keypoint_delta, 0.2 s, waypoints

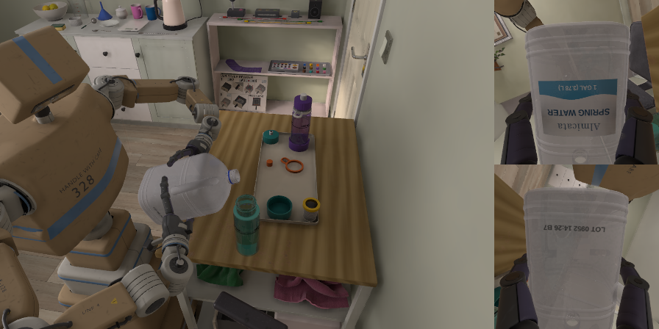R -202 636 589, -14 7 99, -34 -94 2, 126, tips 0 -76 145, 0 68 147. L -198 636 662, -25 7 -97, 33 94 -2, 126, tips 0 75 145, 0 -70 148. Base. Camera 847, -2 66 75, 100 3 0

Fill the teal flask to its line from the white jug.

R506495544507489499498522502t500536506i500454503 L508495539505488499495518502t500465506i500545504 B500500500
